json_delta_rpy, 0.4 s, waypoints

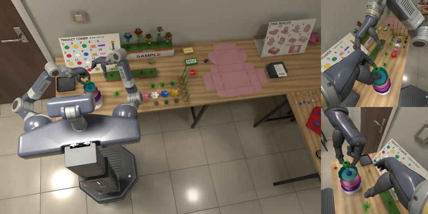R 498 -78 299, -26 27 -93, 71 70 0, 94, tips 15 -7 124, 21 101 125, 4 101 125, -12 102 122, -28 101 104. L 431 1 307, -30 -30 -91, -71 71 0, 10, tips 16 -29 124, 15 -63 125, 6 -44 68, -10 -41 60, -22 -40 54. Base. Camera -386 -211 1685, 38 -15 -91, -17 -98 8

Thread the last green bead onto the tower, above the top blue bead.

{"right": {"position": {"x": 0.0, "y": -0.2, "z": -0.3}, "rotation": {"roll": 0.5, "pitch": 0.4, "yaw": 0.4}, "grip": 0.97, "thumb": {"thumb_x": 0.1, "thumb_y": 0.1, "thumb_z": 0.0}, "index": {"index_x": -0.1, "index_y": -0.1, "index_z": 0.0}, "middle": {"middle_x": 0.1, "middle_y": 0.9, "middle_z": 0.0}, "ring": {"ring_x": 0.1, "ring_y": -0.4, "ring_z": -0.1}, "little": {"little_x": 0.1, "little_y": 0.5, "little_z": 0.7}}, "left": {"position": {"x": 0.1, "y": -0.2, "z": -13.4}, "rotation": {"roll": -0.2, "pitch": 0.1, "yaw": -0.4}, "grip": 0.00, "thumb": {"thumb_x": 0.6, "thumb_y": -4.3, "thumb_z": -1.0}, "index": {"index_x": 0.4, "index_y": 4.4, "index_z": -1.2}, "middle": {"middle_x": -0.1, "middle_y": 0.0, "middle_z": 0.1}, "ring": {"ring_x": -0.2, "ring_y": -0.2, "ring_z": -0.3}, "little": {"little_x": 0.5, "little_y": 0.0, "little_z": 0.3}}, "base": {"forward": 0.0, "left": -0.6, "turn_left": 0.0}}
